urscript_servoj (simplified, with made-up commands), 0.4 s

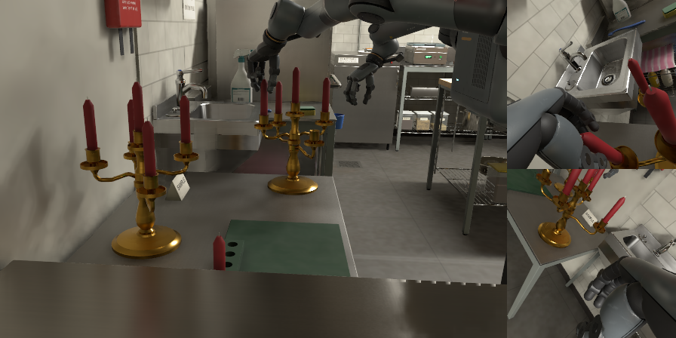R joints 88 139 -116 95 142 -56 -76, 265 -649 1025, 0 -1 -100, 91 42 -1, 29, tips 17 24 123, 26 70 124, 6 70 124, -13 40 67. L joints 105 5 -88 61 88 -45 35, 585 -295 1113, 0 -3 -100, -65 76 -2, 30, tips 16 -23 123, 26 -70 125, 6 -70 125, -13 -40 66. Torso joints 727. Base. Camera 510 1035 1280, 8 -95 -30, -100 -8 1
right: servoj([1.5422, 2.4312, -2.0218, 1.6524, 2.4780, -0.9841, -1.3208])
right: rq_move(177)
right: set_thumb([0.017, 0.024, 0.123])
right: set_index([0.026, 0.070, 0.124])
right: set_middle([0.006, 0.070, 0.124])
right: set_ring([-0.013, 0.040, 0.067])
left: servoj([1.8363, 0.0820, -1.5365, 1.0699, 1.5298, -0.7912, 0.6152])
left: rq_move(174)
left: set_thumb([0.016, -0.023, 0.123])
left: set_index([0.026, -0.070, 0.125])
left: set_middle([0.006, -0.070, 0.125])
left: set_ring([-0.013, -0.040, 0.066])
set_torso([0.727])
set_base([0.000, 0.000, 0.0000])

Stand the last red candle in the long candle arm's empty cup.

right: servoj([1.5374, 2.4354, -2.0145, 1.6620, 2.4738, -0.9817, -1.3144])
right: set_index([0.025, 0.069, 0.124])
right: set_middle([0.006, 0.069, 0.124])
left: servoj([1.8764, 0.2210, -1.4770, 1.1959, 1.5620, -0.8586, 0.5995])
left: rq_move(164)
left: set_thumb([0.017, -0.021, 0.123])
left: set_index([0.026, -0.072, 0.125])
left: set_middle([0.006, -0.072, 0.125])
set_base([0.000, 0.000, 0.0002])
